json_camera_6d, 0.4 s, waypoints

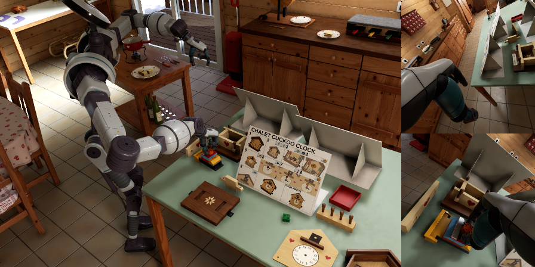R 51 88 1953, 7 83 55, 74 -41 53, 13, tips 21 35 153, 23 80 155, 9 56 79. L -1 -439 2261, 9 82 57, -98 -1 18, 46, tips 21 -12 153, 21 -104 154, 8 -54 93. Base. Camera 1295, -9 -81 -58
{"right": {"position": [0.051, 0.088, 1.953], "rotation": [-0.665, -0.371, 0.649, 0.744, -0.413, 0.526], "gripper": 0.013, "thumb": [0.021, 0.035, 0.153], "index": [0.023, 0.080, 0.155], "middle": [0.009, 0.056, 0.079]}, "left": {"position": [-0.001, -0.439, 2.261], "rotation": [-0.155, 0.576, -0.802, -0.984, -0.014, 0.180], "gripper": 0.046, "thumb": [0.021, -0.012, 0.153], "index": [0.021, -0.104, 0.154], "middle": [0.008, -0.054, 0.093]}, "base": [0.000, 0.000, 0.000]}

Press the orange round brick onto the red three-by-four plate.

{"right": {"position": [0.052, 0.087, 1.953], "rotation": [-0.665, -0.369, 0.650, 0.743, -0.419, 0.522], "gripper": 0.000, "thumb": [0.025, 0.060, 0.145], "index": [0.027, 0.056, 0.147], "middle": [0.009, 0.055, 0.079]}, "left": {"position": [0.000, -0.438, 2.261], "rotation": [-0.151, 0.576, -0.803, -0.984, -0.013, 0.175], "gripper": 0.047, "thumb": [0.021, -0.013, 0.153], "index": [0.021, -0.104, 0.154], "middle": [0.008, -0.054, 0.093]}, "base": [0.000, 0.000, 0.000]}
